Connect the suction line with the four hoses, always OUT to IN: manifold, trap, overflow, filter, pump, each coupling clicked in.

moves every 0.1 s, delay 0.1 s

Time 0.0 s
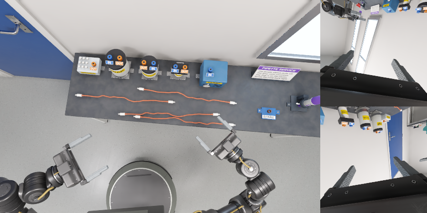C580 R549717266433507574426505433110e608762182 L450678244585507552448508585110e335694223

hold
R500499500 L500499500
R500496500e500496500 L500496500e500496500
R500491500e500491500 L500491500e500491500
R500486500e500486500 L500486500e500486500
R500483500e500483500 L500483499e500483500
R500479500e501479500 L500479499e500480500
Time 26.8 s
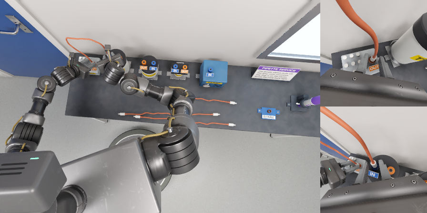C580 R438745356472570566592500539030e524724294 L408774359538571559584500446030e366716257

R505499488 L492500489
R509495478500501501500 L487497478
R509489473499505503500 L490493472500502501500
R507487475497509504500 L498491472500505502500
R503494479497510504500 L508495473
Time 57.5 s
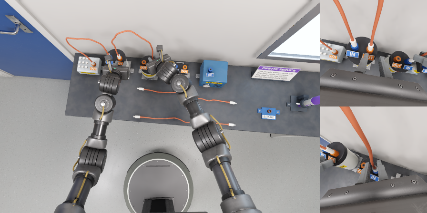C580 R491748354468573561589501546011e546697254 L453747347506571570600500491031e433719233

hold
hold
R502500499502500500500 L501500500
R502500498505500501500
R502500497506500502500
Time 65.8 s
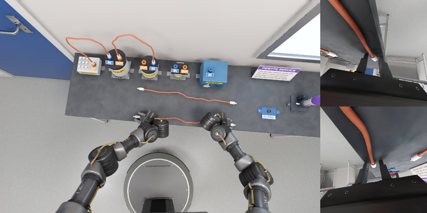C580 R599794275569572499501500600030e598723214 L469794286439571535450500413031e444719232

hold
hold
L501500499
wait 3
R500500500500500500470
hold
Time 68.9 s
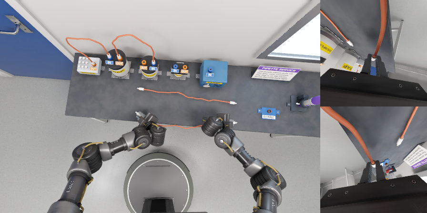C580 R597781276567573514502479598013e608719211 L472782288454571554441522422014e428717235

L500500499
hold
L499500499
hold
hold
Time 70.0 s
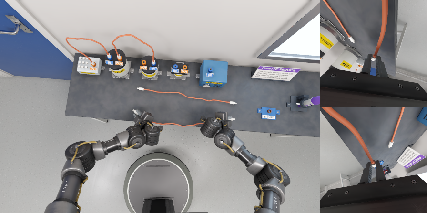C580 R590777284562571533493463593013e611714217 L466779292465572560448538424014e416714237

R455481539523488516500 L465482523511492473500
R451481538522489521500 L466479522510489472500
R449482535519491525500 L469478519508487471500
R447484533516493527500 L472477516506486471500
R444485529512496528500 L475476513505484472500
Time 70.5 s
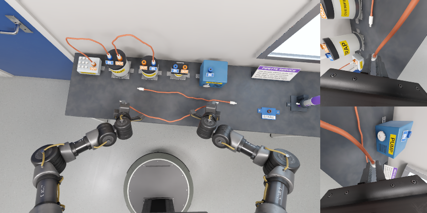C580 R566768303528570566500431573012e613704229 L450769303488574567490566425014e390710229

R442485526509497529500 L477476511504483473500
R438485523505499531500 L479475510503482473500
R438485520502500531500 L481475508502482473500
R437485516499502531500 L485475507501481473500
R436484513496503530500 L488475506500481473500
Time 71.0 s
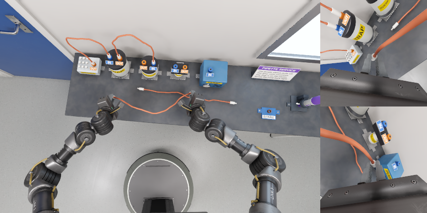C580 R535761314491569572536435567013e601714227 L440756308503573568544560434014e387718213

R434483510493503528500 L490476505499481474500
R434482507490504527500e451513507 L493478504498481474500
R433481504488504525500 L497479504497482474500
R434480501486505523500 L500480503497483475500
R436480498486505520500 L503482503496485478500
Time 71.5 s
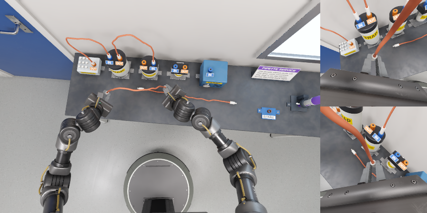C580 R501752318463570561564471571012e575721231 L437745310515572568584527453014e398725210

R443481497487504517500 L505484502496487480500
R455484497489503513500 L506487503497490484500
R466488497491502509500 L505492501497493488500
R482493498495502505500 L503495501
R494496499498501502500 L502498500499499498500
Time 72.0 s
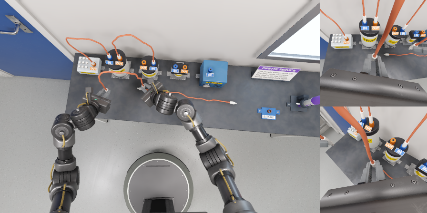C580 R479744317452571551572499570012e555719234 L439739311522571567594502467014e405726214

hold
hold
R500500500
hold
L499500501
hold
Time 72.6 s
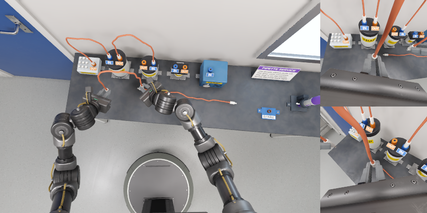C580 R479744317451571551572499570012e555719234 L439740311522571567594502467014e405725214

hold
hold
B504500495
B514500481
L501500501 B527499462
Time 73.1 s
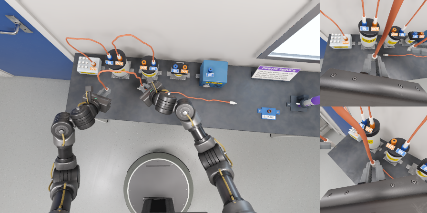C580 R482744318452571552573498568012e556719235 L441739313523571567594502465014e406725218

R503503504 L503502505500500500500 B538498446
L505503506 B544498439
B545498440
B537498450
B525499464
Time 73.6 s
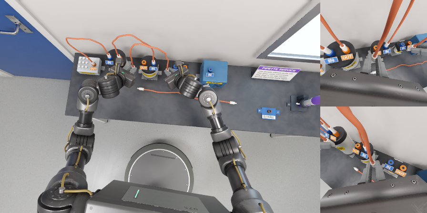C580 R519745341464571560586499552012e571719242 L478740345537571560584502446014e421726255

L497497495 B511500485
R496496496 L496497495
hold
L498499499
R501501501
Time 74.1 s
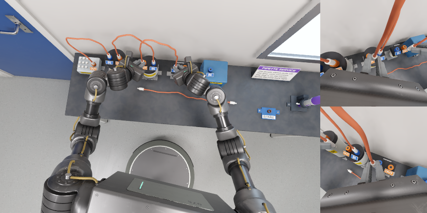C580 R520744341465571561586499551012e573719243 L479739345538570560584502445014e423726259

hold
hold
hold
hold
hold
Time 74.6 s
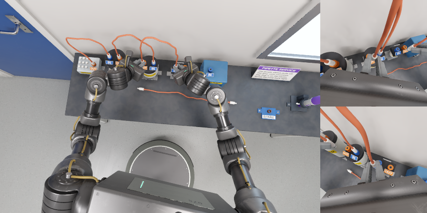C580 R520744341465571561586499551012e573719243 L480739345538570560584502445014e423726260

hold
hold
hold
hold
hold
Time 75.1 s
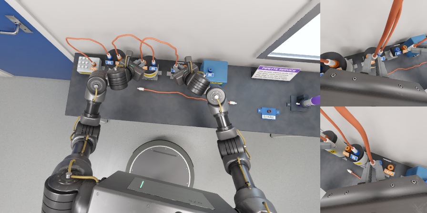C580 R520744341465571561586499551012e573719243 L480739345538571560584502445014e423726260

hold
hold
hold
R500509507 L500509507500499499500
R500519514501501501500 L500518514499499499500
R501525518501500502500 L500524517499499499500
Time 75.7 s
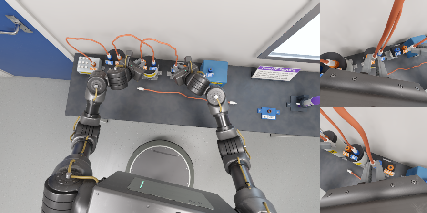C580 R520747343465571561586499551012e573718244 L480742347538571560584501446014e424726259

R503523517502499501500 L500523516500500499500
R503513511 L500515509
R501505503 L500506503
hold
hold
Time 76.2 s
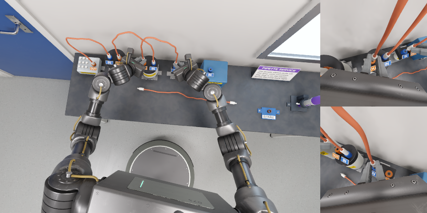C580 R521754349464569562586499551012e574717246 L480750352539570560584500446014e423726258

hold
L500500500
hold
R500500500
hold
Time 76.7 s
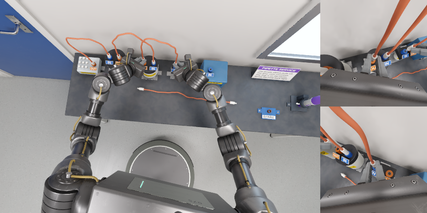C580 R521754349464569562586499551012e574717246 L480750352538570560584500446014e423726258

hold
hold
hold
hold
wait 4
R501502499500500501500 L500501500500500499500
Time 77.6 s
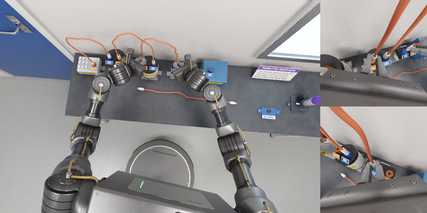C580 R521754349464569562586499551012e574717246 L480749352538570560584500446014e423726258

R502504498 L501503499
R502505498 L501505499500500499500
R501506499 L500506499
R501507500 L500507500
R501509500499500500500 L500509500499500500500
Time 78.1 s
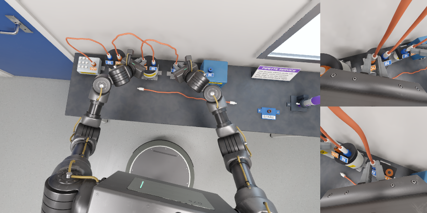C580 R521757349463569562586500551012e574717246 L480752352539570560584499446014e423727257

R501511500 L500510501498500501500
R501514500497500499500 L500513500
R501518500496500498500 L500517501497500502500
R501521500495500498500 L500520501496500502500
R502525501495500498500 L500523502494501502500
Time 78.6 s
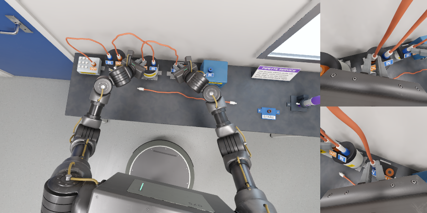C580 R521760348463569562586500551012e573716247 L480754352539570560584499446014e423726257

R502527501494500498500 L500526502
R502525501 L500524502
R502526501 L500524502495500503500
hold
R502525501 L500523502
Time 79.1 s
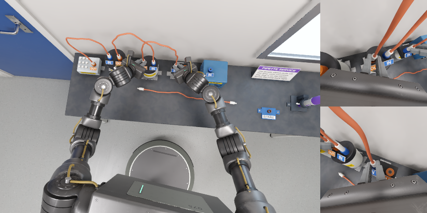C580 R521760349462568563586500551013e573716247 L480755352539570559584499446014e423726258

R502519500495500498500 L500518501495500502500
R502513500496500498500 L500512500497500501500
R501507500498500499500 L500507500498500501500
R501502500499500499500 L500502500499500501500
R501499500500500500500 L500499499500500500500
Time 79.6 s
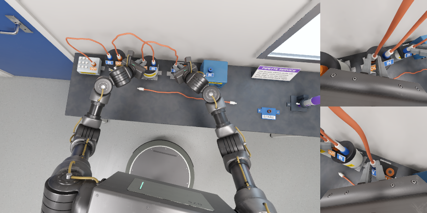C580 R521760349463569562586500551013e573718245 L480755352539570559584499446014e422727256

R501497500 L500497499501500500500
R501496500
hold
hold
R501496499501500500517 L500497499501500500516
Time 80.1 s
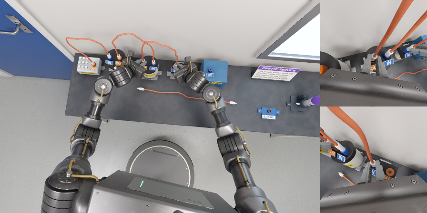C580 R521760349463569562586500551013e573718245 L480755352539570560584499446014e422727256

hold
hold
L500500498500500500500
hold
hold
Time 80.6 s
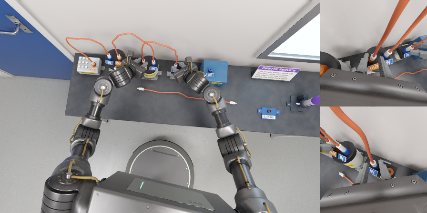C580 R522759348463568563586500551030e574718245 L480754352540570560584499446030e422727256

R503500494 L495499494
R511496482 L488496482
R513495477 L477487475501497501500
R508496484 L465475479503490502500
R503498493 L452471485504484503500
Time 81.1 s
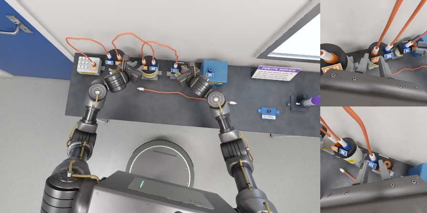C580 R526757341463568563586500551030e578722239 L469747344533568565588502453030e416729249

R501499499501500500500 L441477490503480502500
R501500498 L438485497502477500500
R502499496500500500500 L439489505502476498500
R504499495 L450492511501480497500
R503500497 L465494516501487498500
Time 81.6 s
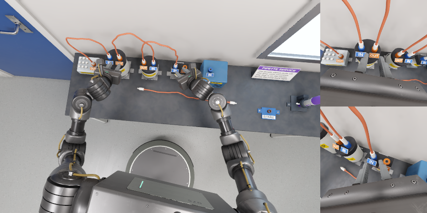C580 R527757340463568563586500551030e579723237 L440740345509566574599501488030e408729240

R502502498 L480496522501493499500
L492499526
L499500526
L502500522500500500500
R500499500 L502500515
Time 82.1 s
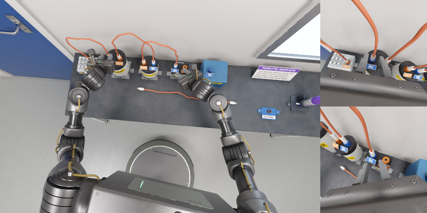C580 R527757339463568563586500551030e579723237 L438740357506566575600500492030e408726248

L501499507
hold
hold
hold
L501500500500500500470
hold
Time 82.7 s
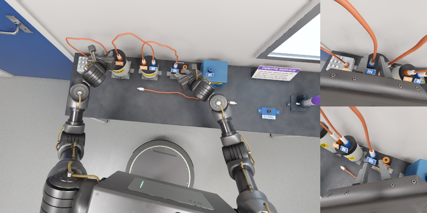C580 R527757339463568563586500551030e579723237 L438740358506566575600500491030e408726250

hold
hold
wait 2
L500501500
L500503500499500500500
L499507501
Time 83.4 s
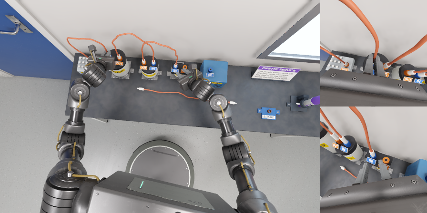C580 R527757339463568563586500551030e579723237 L438740358506566575600500492006e408726250

L499511501497500500500
L499516501496500500500
L499520501495500501500
L499523501
L498525501494501501500
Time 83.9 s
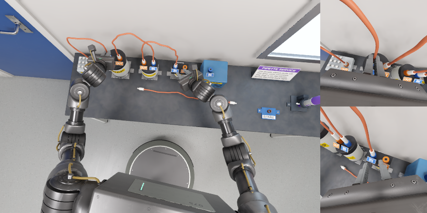C580 R527756339463568563586500551030e579723237 L438740358506566575600500492006e408725250

L498526502
hold
L499522502495500501500
L499516502497500501500
L500510502498500500500
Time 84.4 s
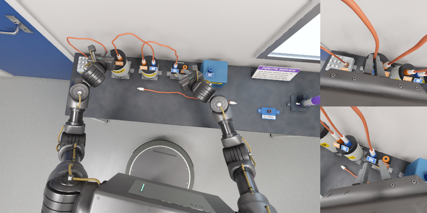C580 R527757339463568563586500551030e579723237 L438740358507566575600500491006e408726250

L500505501499500500500
L500501501500500500500
L500498501
L500497501
L500497501501500500500
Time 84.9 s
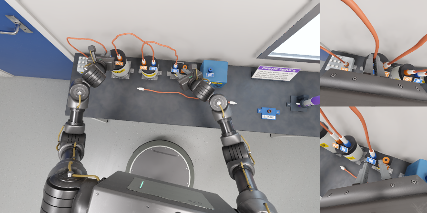C580 R527757340463568563586500551030e579723237 L438740358507566575600500491006e409726250

hold
hold
L500497501501500500524
hold
hold
